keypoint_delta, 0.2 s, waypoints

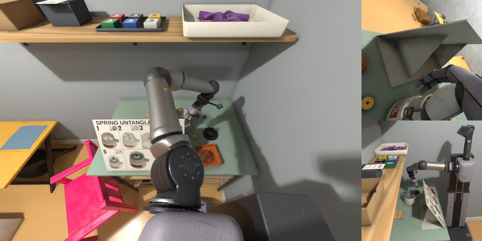R 71 535 429, 0 100 1, -88 0 -48, 33, tips 13 17 104, 20 63 105, 5 62 105, -8 34 55. Base. Head -86 52. Camera 693, 0 78 62, 100 0 0

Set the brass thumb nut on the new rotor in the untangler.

R520547480503499504500500491t500498500i500500500m500500500r500500500 B500500500
